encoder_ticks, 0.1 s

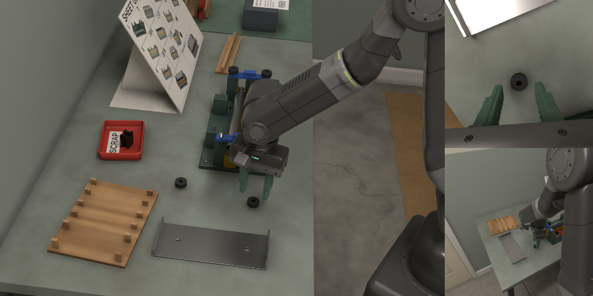R joints -24 31 103 0 45 -80, 456 107 48, 0 0 -100, 97 23 0, 40. Torso joints 438. Base. Camera 2 912 901, 44 -64 -63, -80 -59 5
1774,2405,3224,2051,2559,1142,40,438,0,0,2048

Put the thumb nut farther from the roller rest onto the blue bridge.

1774,2436,3234,2051,2518,1143,40,438,0,0,2048
